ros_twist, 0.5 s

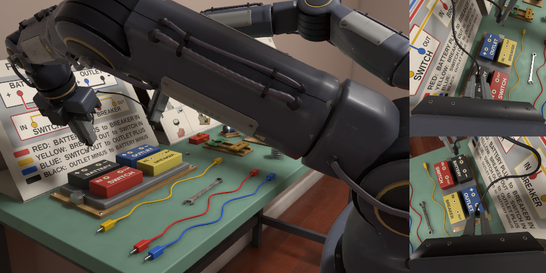R 673 -82 121, 12 43 -90, 97 -26 0, 11. L 675 118 121, 13 -49 -86, -97 -26 0, 11. Base. Camera 16 619 374, 56 -77 -30, -81 -58 0

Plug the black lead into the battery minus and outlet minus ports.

right_twist: {linear: {x: 0.006, y: 0.036, z: -0.019}, angular: {x: 0.48, y: -0.13, z: 0.01}}
right_gripper: {position: 0.000}
left_twist: {linear: {x: 0.004, y: -0.023, z: -0.020}, angular: {x: -0.63, y: -0.17, z: 0.02}}
left_gripper: {position: 0.000}
cmd_vel: {linear: {x: 0.000, y: 0.000}, angular: {z: 0.000}}
